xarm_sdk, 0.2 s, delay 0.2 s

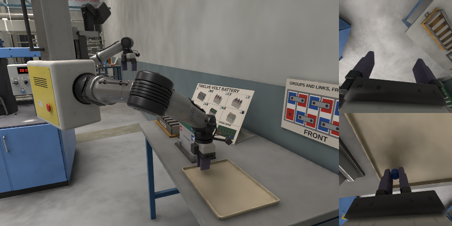R 262 -578 40, -1 0 -100, -49 -87 1, 18. L 548 232 368, 0 0 -100, 0 -100 0, 94. Base. Camera -394 -1015 477, 70 66 -27, 68 -74 -3
right.set_servo_cartesian([262.2, -577.9, 40.5, 179.7, 0.2, -29.1])
right.set_gripper_position(162)
left.set_servo_cartesian([548.3, 232.4, 367.6, -180.0, 0.0, 0.0])
left.set_gripper_position(850)
base.move(0.0, 0.0, 0.0)

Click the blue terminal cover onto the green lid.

right.set_servo_cartesian([263.5, -576.8, 145.8, 179.7, 0.2, -29.1])
right.set_gripper_position(92)
left.set_servo_cartesian([548.3, 232.3, 367.6, -180.0, 0.0, 0.0])
base.move(0.1, 0.1, 0.0)
